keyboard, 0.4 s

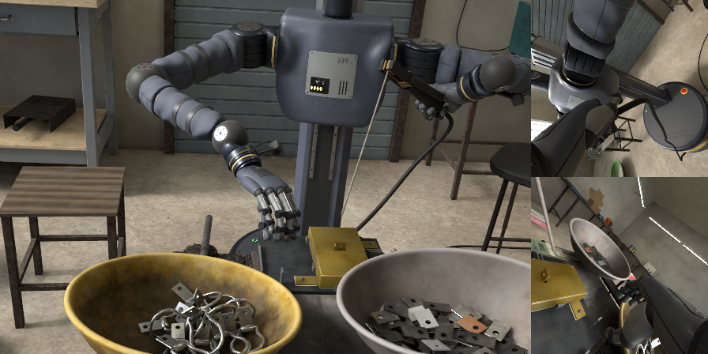R 61 571 1000, 16 88 -44, 57 -45 -69, 55, tips 15 12 124, 21 82 125, 4 82 125, -12 82 121, -28 85 109. L 407 464 1344, -43 90 4, 21 14 -97, 0, tips 57 -99 78, 22 -42 63, 5 -44 81, -11 -36 72, -29 -46 76. Base. Camera 1296, 3 42 91, 100 -6 0

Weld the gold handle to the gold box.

L> d3 f14 w3
